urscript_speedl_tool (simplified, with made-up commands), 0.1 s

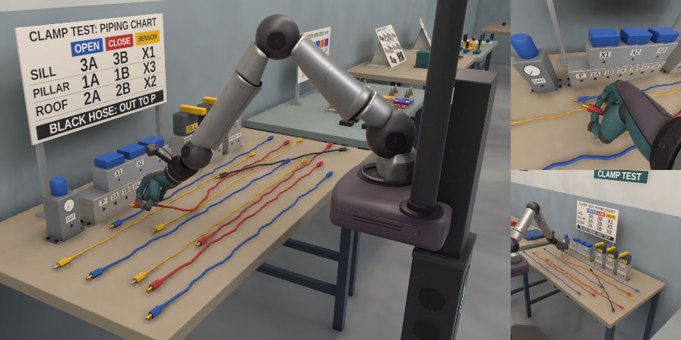R -298 610 1252, -45 85 -28, -49 3 87, 3, tips 18 34 106, 18 58 107, 7 46 63, -10 43 56, -22 42 51. Base. Camera 671, 1 37 93, 100 -2 0

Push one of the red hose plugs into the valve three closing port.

speedl(in_tool([-0.020, 0.055, -0.052, -0.27, 0.11, 0.54]), a=5)
rq_move(255)
set_thumb([0.000, 0.020, -0.010])
set_index([0.001, -0.020, -0.010])
set_middle([0.000, 0.000, 0.000])
set_ring([0.000, 0.000, 0.000])
set_little([0.000, 0.000, 0.000])
set_base([0.000, 0.000, 0.00])
